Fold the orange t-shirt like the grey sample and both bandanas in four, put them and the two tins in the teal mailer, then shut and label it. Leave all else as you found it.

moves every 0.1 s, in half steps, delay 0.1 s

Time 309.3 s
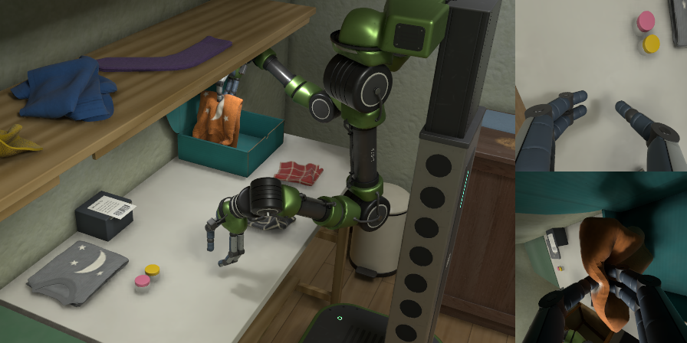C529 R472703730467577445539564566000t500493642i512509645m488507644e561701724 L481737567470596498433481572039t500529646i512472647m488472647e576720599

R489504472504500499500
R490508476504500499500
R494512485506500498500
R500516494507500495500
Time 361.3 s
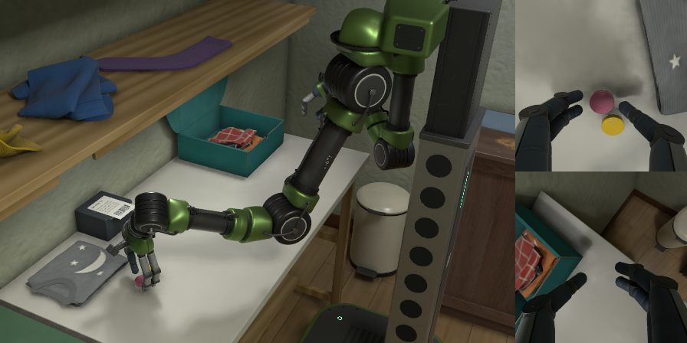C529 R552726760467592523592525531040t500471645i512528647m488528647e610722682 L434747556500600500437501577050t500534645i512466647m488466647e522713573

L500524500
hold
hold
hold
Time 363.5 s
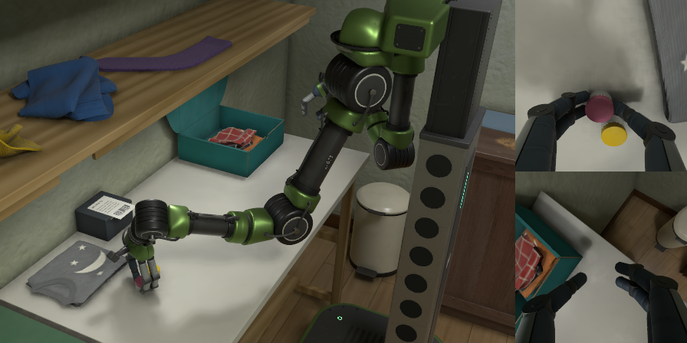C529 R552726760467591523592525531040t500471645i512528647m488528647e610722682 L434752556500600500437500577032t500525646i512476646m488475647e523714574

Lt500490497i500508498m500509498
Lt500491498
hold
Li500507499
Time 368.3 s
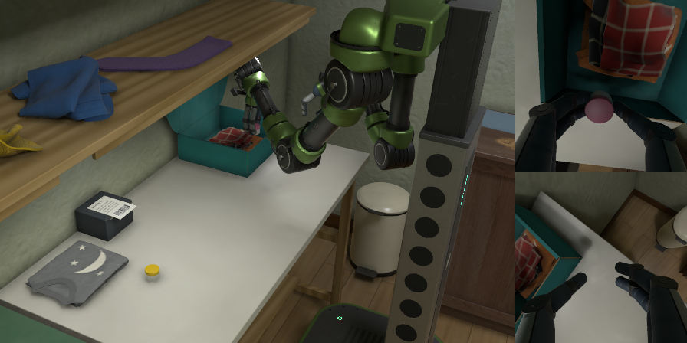C529 R552726761467592523592525531040t500471645i512528647m488528647e610722682 L501724728498600500538501592030t500523645i512477646m488475646e532702640

L532520565501506497500
L525524552
L518518534501502497500
hold
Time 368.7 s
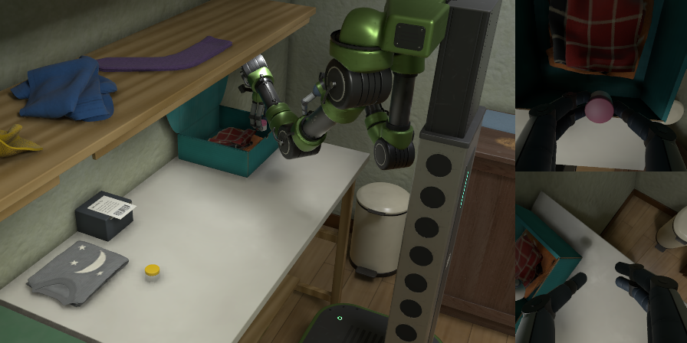C529 R552726761467592523592525531040t500471645i512528647m488528647e610722682 L507727740499600500543500590030t500523645i512477646m488475646e533696648

hold
hold
hold
hold
hold
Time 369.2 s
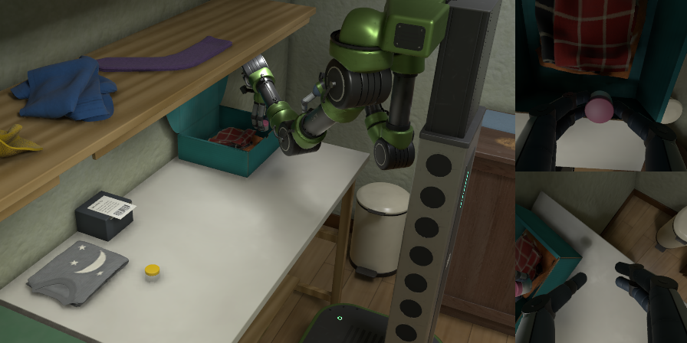C529 R552726761467592523592525531040t500471645i512528647m488528647e610722682 L508729742500600500543500590030t500523645i512477646m488475646e533695649

L500498496
hold
L500498494
hold
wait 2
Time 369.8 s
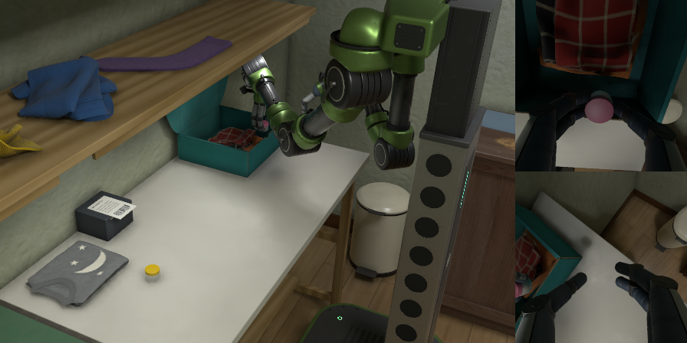C529 R552726761467592523592525531040t500471645i512528647m488528647e610722682 L508729742500600500543500590030t500523645i512477646m488475646e533695649

L501518497
L501540497
L501556497
L501562497
L499564498
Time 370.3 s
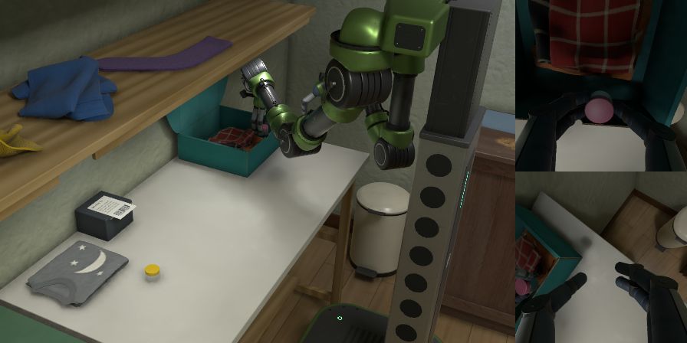C529 R552726761467592523592525531040t500471645i512528647m488528647e610722682 L508733742500600500543500590030t500523645i512477646m488475646e534696648

L501562497
L501552497
L501540497
L501532497
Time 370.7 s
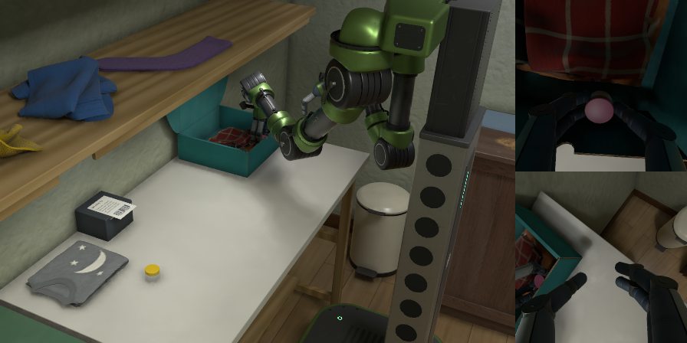C529 R552726761467592523592525531040t500471645i512528647m488528647e610722682 L508744742500600500543500590030t500523645i512477646m488475646e534697647

L501528497
L501522497
L501514497
L501510497
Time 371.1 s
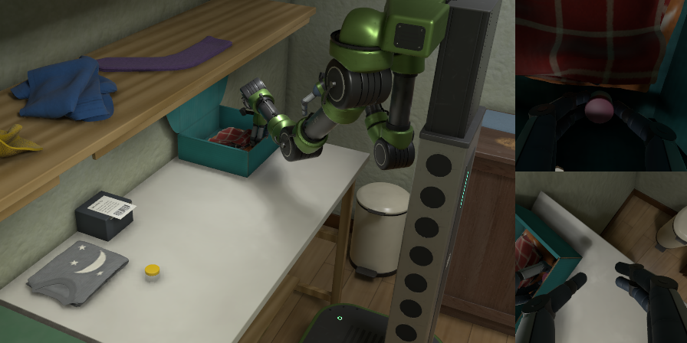C529 R552726761467592523592525531040t500471645i512528647m488528647e610722682 L508749742500600500543500590030t500523645i512477646m488475646e534698647

L501508497
hold
hold
hold
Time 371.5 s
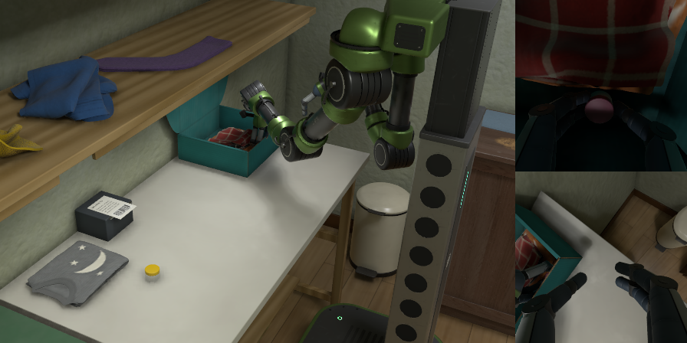C529 R552726761467592523592525531040t500471645i512528647m488528647e610722682 L508751742500600500543500590030t500523645i512477646m488475646e534698646

hold
Lt500495499i500503499m500505499
Lt500499500i500501500m500501500
Lt500501500i500498500m500498500
Lt500502500i500498500m500498500
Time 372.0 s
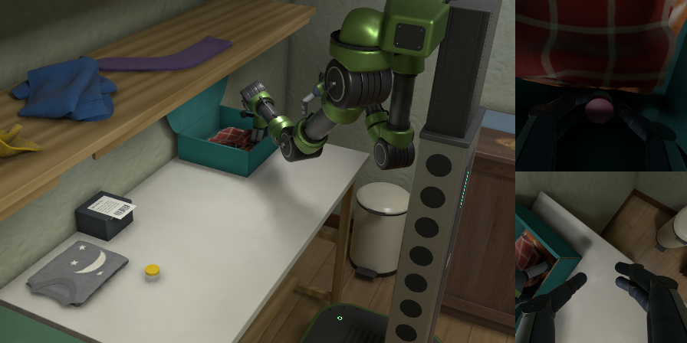C529 R552726761467592523592525531040t500471645i512528647m488528647e610722682 L508752742500600500543500590032t500524645i512477647m488475646e534698646

hold
hold
Lt500505500i500494500m500495500
Lm500496500
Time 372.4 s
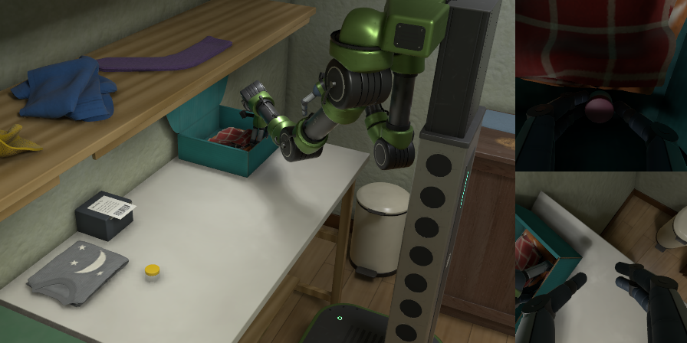C529 R552726761467592523592525531040t500471645i512528647m488528647e610722682 L508752742500600500543500590035t500526645i512475647m488473646e534698646

Lt500505500
hold
Lt500504500i500497500m500498500
Lm500498500
hold
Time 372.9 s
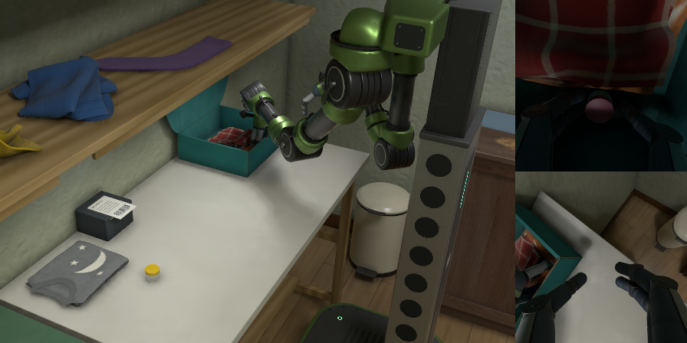C529 R552726761467592523592525531040t500471645i512528647m488528647e610722682 L508752742500600500543500590046t500532645i512469647m488469646e534698646

hold
L499492498
L499480498
L499468498
L501460497
